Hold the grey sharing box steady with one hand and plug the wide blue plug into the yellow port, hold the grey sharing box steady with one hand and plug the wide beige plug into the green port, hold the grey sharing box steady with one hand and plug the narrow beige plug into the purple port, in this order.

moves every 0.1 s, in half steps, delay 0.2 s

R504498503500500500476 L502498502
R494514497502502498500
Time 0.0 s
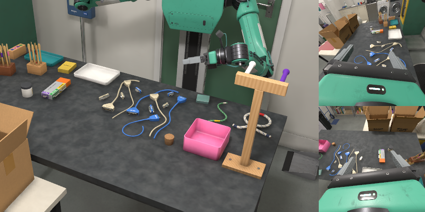C532 R427650711477554419403490521110e402685811 L537683625405527517526536590110e634716680

R482540486505504497500
R470568476507504495500
R461586470509506496500
R455598469509506494500
R454602467510508492500e515520519
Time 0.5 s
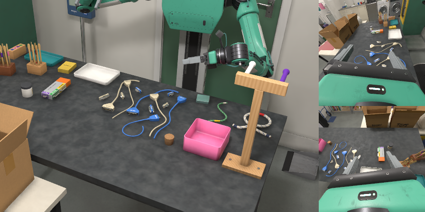C532 R420664705477559423403492524086e405691814 L537683625405528517526535590110e634716680

R456602467512508492500
R456600467511508494500
R456600467509508494500
R454600467510506492500
R456600467510506492500e490486490
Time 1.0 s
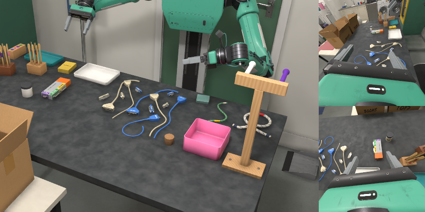C532 R407692695476568431405497530086e407695817 L537683625405528517526536590110e634716680

R457598467509508494500
R465596469507506495500
R475594471
R486580477
R495558485500500500500
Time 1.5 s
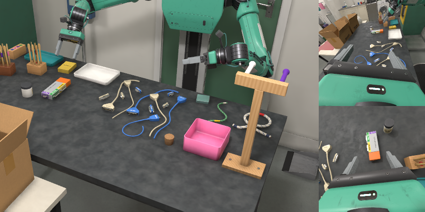C532 R397721686477574437406500534086e406694813 L537683625405528517526535590110e634716680

R498536491
hold
hold
hold
hold
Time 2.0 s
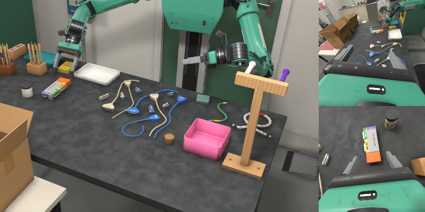C532 R395730683477574437406500534086e407697811 L537683625405528517526535590110e634716680

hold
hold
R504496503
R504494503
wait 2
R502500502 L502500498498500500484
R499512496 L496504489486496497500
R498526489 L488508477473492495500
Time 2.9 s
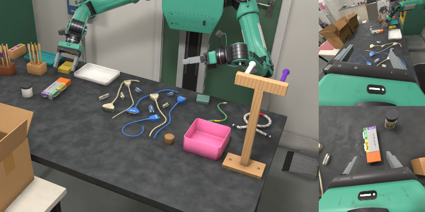C532 R395729684477574437406500534086e407697811 L537683624405528517526536590103e634716680

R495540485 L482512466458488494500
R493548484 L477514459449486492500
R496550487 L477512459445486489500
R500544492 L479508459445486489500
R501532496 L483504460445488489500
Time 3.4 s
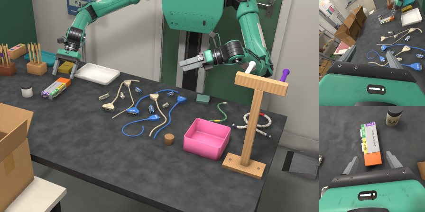C532 R394741679477574437406500534086e409704807 L531687615407537494522566572094e632715678

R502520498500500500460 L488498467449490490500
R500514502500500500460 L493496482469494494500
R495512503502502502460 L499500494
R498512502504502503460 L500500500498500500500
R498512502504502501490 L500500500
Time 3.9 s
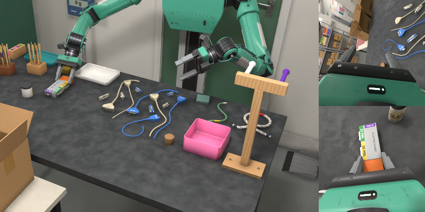C532 R394745679478574436406501534058e411707807 L529687608411538474523586546094e632714678

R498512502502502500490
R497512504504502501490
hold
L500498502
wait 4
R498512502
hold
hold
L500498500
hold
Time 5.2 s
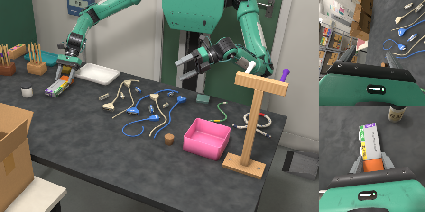C532 R394745679478574436406501534058e411707806 L528687608411538474523586546094e632714678

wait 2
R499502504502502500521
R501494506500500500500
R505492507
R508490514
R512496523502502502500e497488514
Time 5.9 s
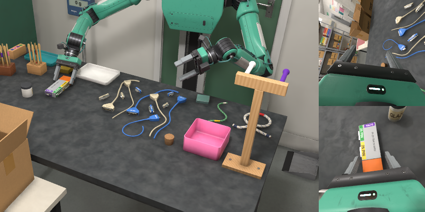C532 R394745679478574436406501534079e410706807 L528687607411538474523586546094e632714678

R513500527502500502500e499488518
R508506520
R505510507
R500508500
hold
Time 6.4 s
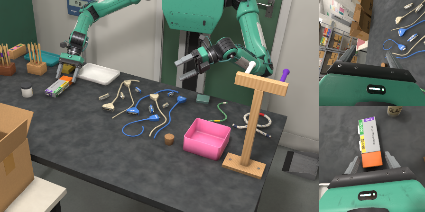C532 R396746684477574437406500534079e411704812 L528687608411538474523586546094e632714678

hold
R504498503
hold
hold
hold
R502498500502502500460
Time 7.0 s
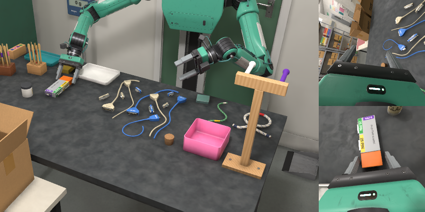C532 R396747684477574437406500534079e411705812 L528687608411538474523586546094e632714678

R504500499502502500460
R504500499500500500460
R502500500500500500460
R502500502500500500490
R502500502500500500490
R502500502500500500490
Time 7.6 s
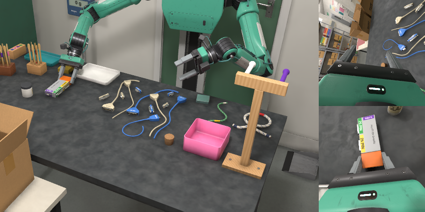C532 R396747683477575438406500535058e411705811 L528687608411538474523586546094e632714678

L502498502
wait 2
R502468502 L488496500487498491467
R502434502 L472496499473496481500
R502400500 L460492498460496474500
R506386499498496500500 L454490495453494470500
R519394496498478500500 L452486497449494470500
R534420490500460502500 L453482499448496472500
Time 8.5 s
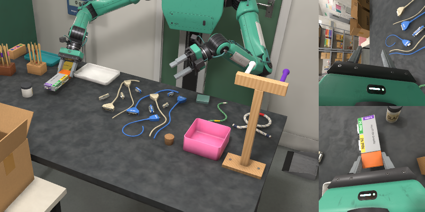C532 R396732683477575438406500534058e406696810 L521687607419544462536589527061e627709674

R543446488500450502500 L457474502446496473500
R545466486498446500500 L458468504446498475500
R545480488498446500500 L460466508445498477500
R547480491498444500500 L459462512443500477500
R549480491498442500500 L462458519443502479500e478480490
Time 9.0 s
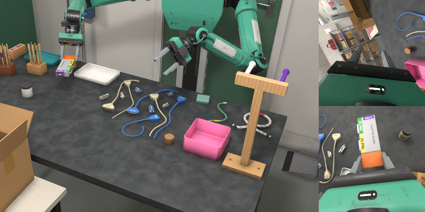C532 R406716680504575434400500494058e401683809 L508681606432539438559579485061e618704670

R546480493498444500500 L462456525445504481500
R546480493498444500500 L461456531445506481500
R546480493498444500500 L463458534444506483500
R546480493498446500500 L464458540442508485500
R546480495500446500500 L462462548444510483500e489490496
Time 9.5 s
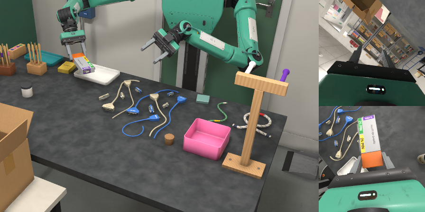C532 R418711678538575446418500443058e400686798 L496670612436515425572547448061e613700668

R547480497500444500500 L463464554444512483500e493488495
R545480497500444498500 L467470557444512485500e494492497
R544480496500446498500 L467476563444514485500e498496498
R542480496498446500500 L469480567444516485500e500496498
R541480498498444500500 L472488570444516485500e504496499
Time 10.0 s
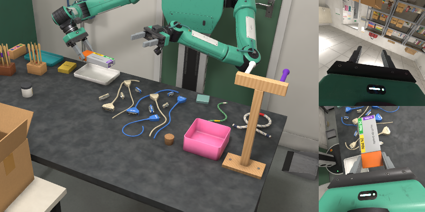C532 R430707677561575473458500409058e403694778 L485661625429487431569501428061e611698667

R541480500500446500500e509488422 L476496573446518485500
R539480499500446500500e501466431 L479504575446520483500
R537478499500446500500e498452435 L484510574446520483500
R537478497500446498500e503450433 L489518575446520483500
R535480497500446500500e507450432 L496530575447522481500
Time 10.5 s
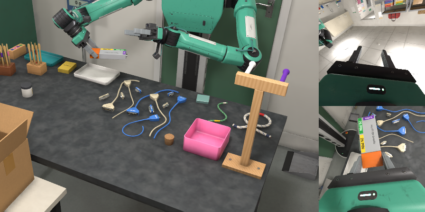C532 R440702676566575507511500401058e405689759 L477660645415469456553452430061e614697666

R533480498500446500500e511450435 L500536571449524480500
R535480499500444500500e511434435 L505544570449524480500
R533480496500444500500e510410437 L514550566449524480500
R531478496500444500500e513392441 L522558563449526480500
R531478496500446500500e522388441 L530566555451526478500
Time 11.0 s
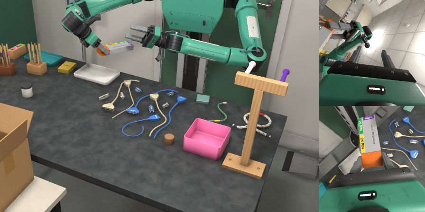C532 R449698675553575540560500420058e407671742 L475670664404473490529415455061e620698667

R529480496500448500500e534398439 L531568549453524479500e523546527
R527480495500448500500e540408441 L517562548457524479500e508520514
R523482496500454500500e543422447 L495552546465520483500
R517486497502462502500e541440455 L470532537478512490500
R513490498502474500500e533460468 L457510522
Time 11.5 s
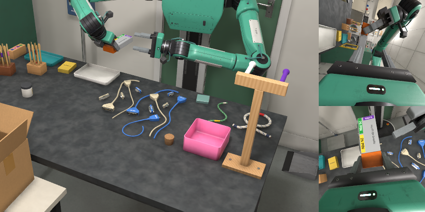C532 R457693674527574561592500460058e415643728 L480688678402495520503400494061e624706672

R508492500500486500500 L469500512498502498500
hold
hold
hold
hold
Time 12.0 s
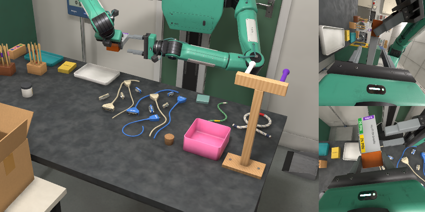C532 R459691673516575565597500476058e419638725 L473691682403500524500400500061e618704670

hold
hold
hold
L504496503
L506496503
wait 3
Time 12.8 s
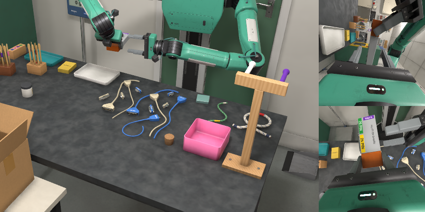C532 R459692673516575565597500476058e419638725 L474691682403500524500400500061e618704670

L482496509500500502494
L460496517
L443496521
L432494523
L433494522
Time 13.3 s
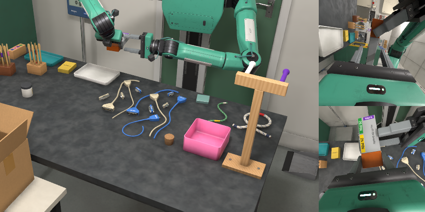C532 R459692673516575565597500476058e419638725 L466691684403500524500400500055e611703669

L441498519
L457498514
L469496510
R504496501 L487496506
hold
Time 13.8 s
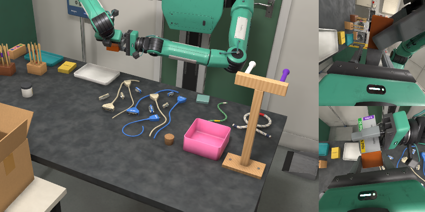C532 R459692673516575565597500476058e419638725 L451690688403500524500400500055e596700670

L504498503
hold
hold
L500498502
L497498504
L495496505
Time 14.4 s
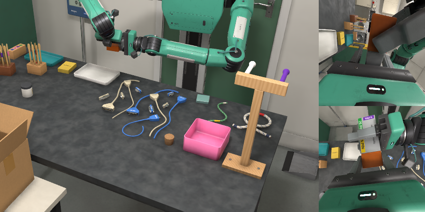C532 R459691673516575565597500476058e419638725 L450690689403500524500400500055e595700670

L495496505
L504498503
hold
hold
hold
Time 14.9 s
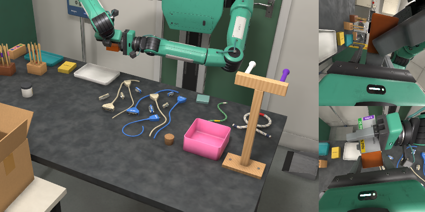C532 R459692673516575565597500476058e419638725 L449690689403500524500400500055e594700670

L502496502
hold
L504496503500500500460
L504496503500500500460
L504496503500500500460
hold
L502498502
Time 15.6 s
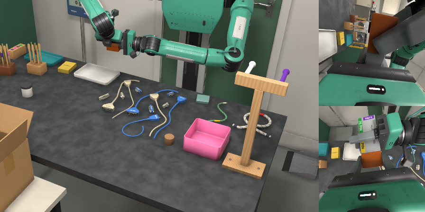C532 R459691673517575565597499476058e419638725 L449690689403499524501400500026e594700671

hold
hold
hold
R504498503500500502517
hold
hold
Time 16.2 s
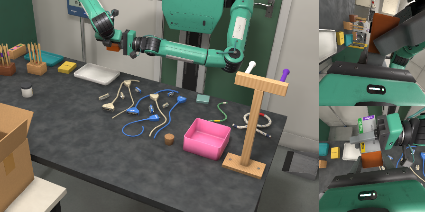C532 R459691673516575565597500476058e419638725 L449690689403499524501400499026e594701671

hold
hold
hold
R502486500496500501500e505488497
R500460498485500503500e502458511
R502434490475502505500e497446524
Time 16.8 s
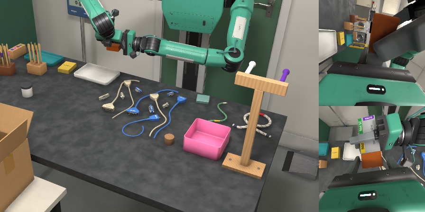C532 R459691673516575564597500476075e419636725 L449690689403500524500400500026e594700670

R506422479463508501500e492454531
R512434468461514490500e485474534 L512496500
R522464470466524475500 L536496491500498500500
R532494474474530464500 L565498482
R535504476481534460500 L590498475500498500500
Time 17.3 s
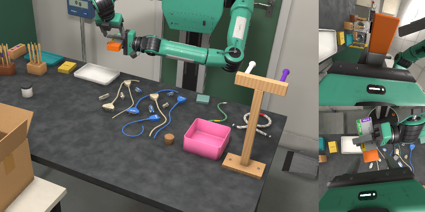C532 R460675667523589539594489469075e415627734 L451690689403499524500400500026e598699669

R535504476484536458500 L605496472500496500500
R533504478485538460500 L609494472
R530506479490540459500 L609496474500498500500
R529506479494542460500 L609498474500496500500
R529508479497542461500 L607496472500496502500
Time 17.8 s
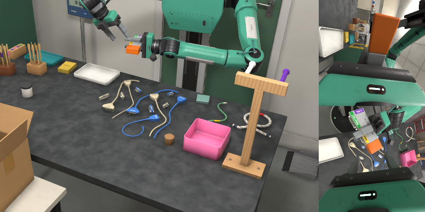C532 R469676660563577510569451446075e406639745 L477690681402500521500400500026e625700668

R527510479499542461500 L608496470500498502500
R525512478503544464500 L607498472500498500500
R522512480505544464500 L607498472500496500500
R522514480507544465500 L607498472
R520516479508546467500e491526525 L607498472500498502500
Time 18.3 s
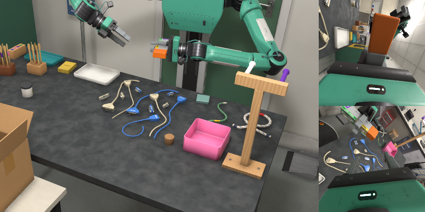C532 R475679654584551480522435427075e400650755 L506690673401500517500400500026e653705679

R518518479510546467500e494518519 L610498470502496502500
R516520479512546468500e495520515 L610498470502496500500
R514522480514546470500e496522509 L610498468500496500500
R514522480516546472500 L608496470500496502500
R512524482516546472500 L608498470
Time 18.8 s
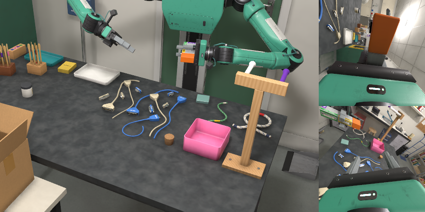C532 R480684647580529448469445423075e398655761 L535691666401500513500400500026e676707695

R512528482517546475500 L608498470500496500500
R510532482519548477500 L608498470500496500500
R510530482519548477500 L608500470500496502500
R510534482520548479500e515494454 L608500470
R507538483522548482500e518496449 L601498473500498500500
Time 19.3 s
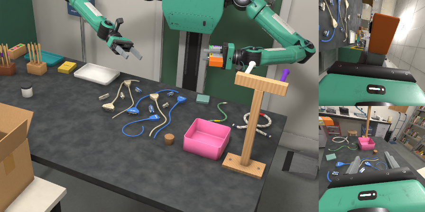C532 R483692642557524421427470439075e399655757 L564690658400500510500400500026e693701711

R507542485521548484500e524496438 L586498476500496500500
R507542485523548486500e530496430 L567498482
R507544487525550488500 L547498489
R506548489524550490500 L524498494
R507552487524550492500
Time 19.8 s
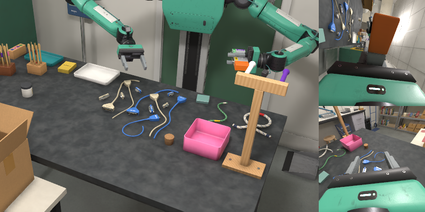C532 R485704637522536409404493474075e406654741 L587691652400500507500400500026e701693720

R505560487525550495500
R503570484523544496500
R501582476515530497500
R495586473506514499500
R494572478502506500500e525538476 L497498504
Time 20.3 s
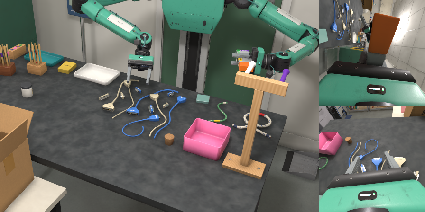C532 R487721632486556418401500517075e420661721 L589691651400500507500400500026e701693720

R494546487e517522485
R497518495 Le496508499
hold
hold
hold
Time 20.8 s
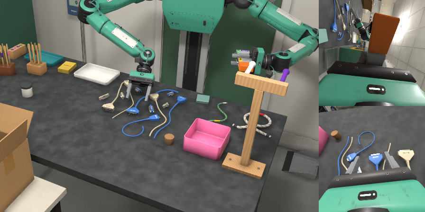C532 R486735628482557420402500521075e424667718 L589691651400500507500400500026e701693720

hold
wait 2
R498498502 L495498503
R496498501
hold
hold
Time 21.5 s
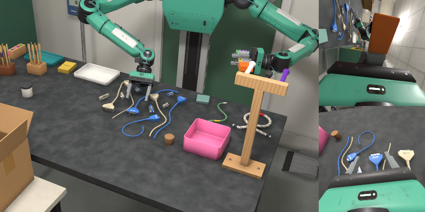C532 R486735628482557420402500521075e423667718 L589691651400500507500400500026e701694720

hold
R492510498500500500487
R485522491
R484532487500502498500
R486538487
R490538490
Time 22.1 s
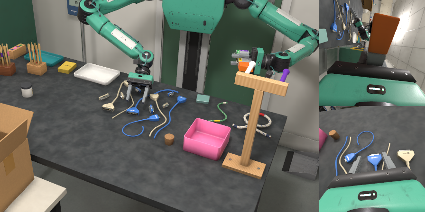C532 R484739626482557420402500522062e424669718 L589691651400500507500400500026e701694720

R495532495
R496522497
R498514500
hold
hold
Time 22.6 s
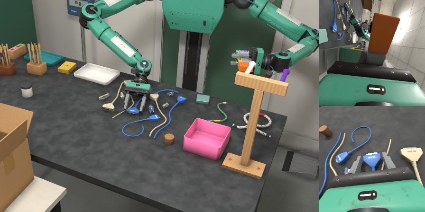C532 R482747623482557420403500522062e426674717 L589691651400500507500400500026e701694720

hold
R500504502500500498495
hold
hold
hold
hold
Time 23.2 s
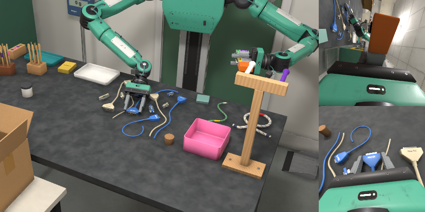C532 R482748623481557420403499523057e426674717 L589691651400500507500400500026e701694720

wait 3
R504498503
R504494503
hold
R500496502
R500502502
R500506502
R500504502
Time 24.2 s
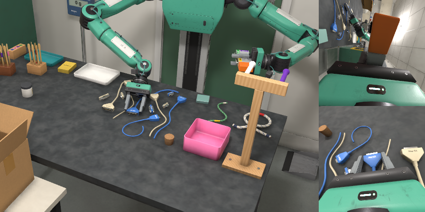C532 R482747623482557420403500522057e426674717 L589691651400500507500400500026e701694720

hold
hold
R500502502500500500460
R500502502500500500460
R500502502500498500490
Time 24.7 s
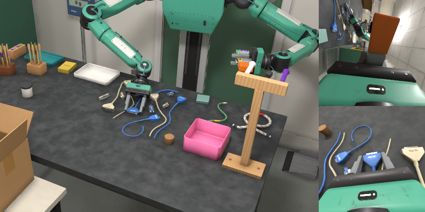C532 R482748623481557420403500523054e426674717 L589691651400500507500400500026e701694720

R500502502500498500490
R497502504500500500490
hold
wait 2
R499486504
R499458504
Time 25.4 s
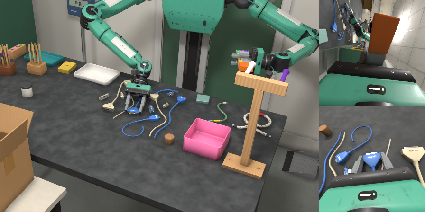C532 R482748623482557420402500522054e426674717 L589691651400500507500400500026e701694720

R498422502e490450500
R500398502 L499496504
R504386503500498500500
R511384504500494500500
R533396508500482500500
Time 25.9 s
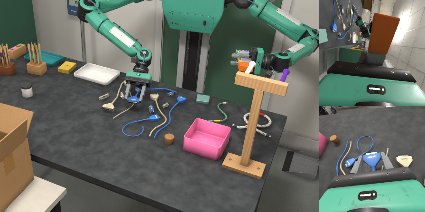C532 R483727623483557420402500521054e422662719 L589691651400500507500400500026e701694720

R564424517502464500500
R584448520500452500500
R592462522500446500500
R595470525500446500500e507466495
R595472527500446500500e512460492
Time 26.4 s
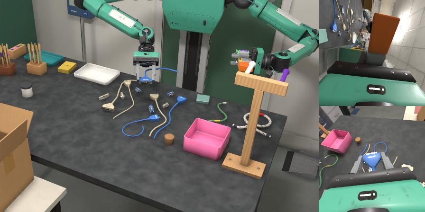C532 R501708627510557419401499487054e420649721 L589691651400500507500400500026e701694720

R595472527500446500500
R594472529500446498500
R592470528502446498500
R592470530502446500500
R594472532500446500500
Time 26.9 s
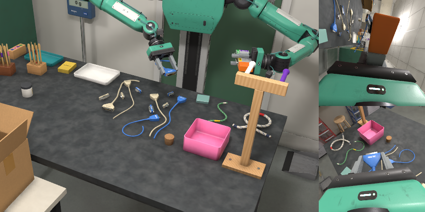C532 R527700635549557434420500440054e426635717 L589691651400500507500400500026e701694720

R594470532500444500500
R590470532500446500500
R586468531500448502500
R587470535500448502500e625438484
R586472537500448500500e580486477
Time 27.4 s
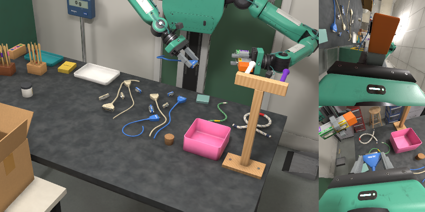C532 R552692643575557467460499409054e460600711 L589691651400500507500400500026e701694720

R588484529500456500500e555518468
R593498514500472500500e546538460
R585506504500486498500e546538464
R569508501e544526472
R542506502500500500500e530516483
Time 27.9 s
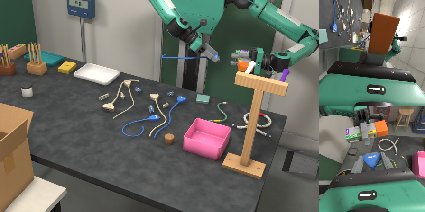C532 R577690648581558493492500400054e477603704 L589691651400500507500400500026e701694720

R514500503e514510492
Re505506497
R496498501
hold
hold
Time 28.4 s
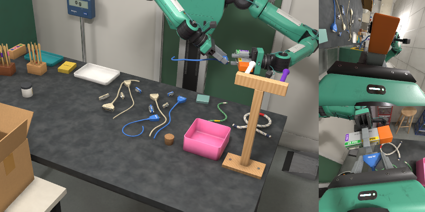C532 R582691648581558493492500400054e480605702 L588691651400500507500400500026e701694720

R499498504
hold
hold
hold
R497498504
